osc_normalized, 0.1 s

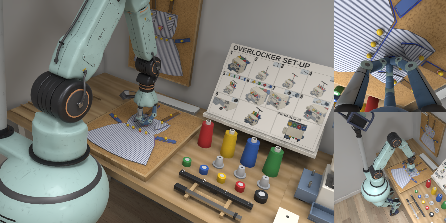R 366 -17 19, 0 0 -100, 100 6 0, 0, tips 0 -8 146, 6 3 147, -7 2 147. Base. Camera -525 -574 668, 78 40 -49, 50 -86 9

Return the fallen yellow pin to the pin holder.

[0.003, -0.001, 0.018, 0.000, 0.000, 0.028, 1.00, 0.000, 0.000, 0.000, 0.000, 0.000, 0.000, 0.000, 0.000, 0.000, 0.000, 0.000, 0.000]
